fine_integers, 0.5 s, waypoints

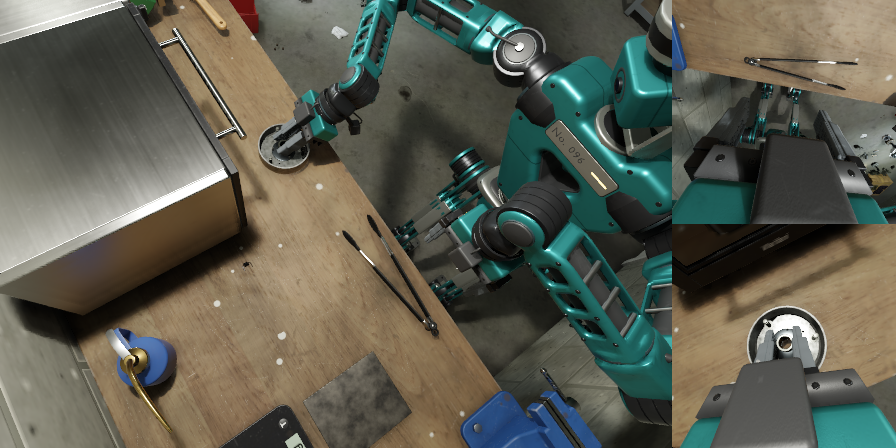R 486 -375 40, 66 -19 -73, -28 -96 0, 24. L 409 25 197, 0 0 -100, 0 -100 0, 94. Camera 732 3 776, -31 -21 -93, -83 54 15
48624,-37511,3956,28069,-3967,11053,2425,40916,2497,19729,-31414,0,5,9400

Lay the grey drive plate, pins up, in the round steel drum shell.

48581,-37490,3953,28072,-3967,11061,3525,40895,2515,19739,-31416,-1,1,9400
